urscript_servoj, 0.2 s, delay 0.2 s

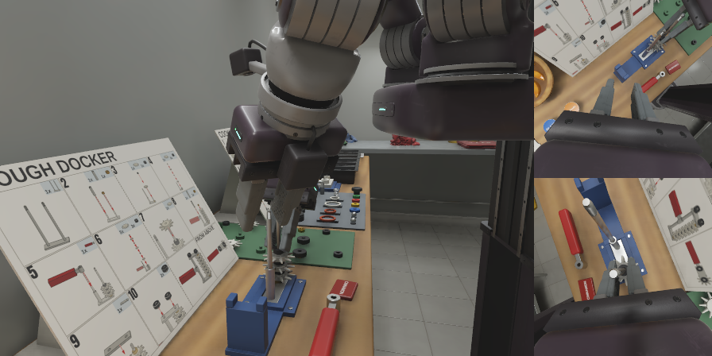R joints -40 39 53 87 147 31 2, 328 118 87, 17 50 -85, 95 -31 0, 19. L joints 54 17 48 99 51 41 23, 312 347 213, 30 -44 -84, -83 -56 -1, 32. Torso joints 879. Base. Camera 246 719 326, 16 -97 -19, -99 -16 -2
servoj([-0.6963, 0.6803, 0.9182, 1.5156, 2.5608, 0.5379, 0.0294]) # right
rq_move(204) # right
servoj([0.9496, 0.2895, 0.8311, 1.7313, 0.8835, 0.7128, 0.4092]) # left
rq_move(168) # left
set_torso([0.879])
set_base([0.000, 0.000, 0.0000])

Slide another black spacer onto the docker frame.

servoj([-0.6963, 0.6876, 0.9201, 1.5088, 2.5640, 0.5385, 0.0260]) # right
rq_move(177) # right
servoj([0.9492, 0.2912, 0.8307, 1.7301, 0.8830, 0.7135, 0.4100]) # left
set_base([0.000, 0.000, 0.0004])
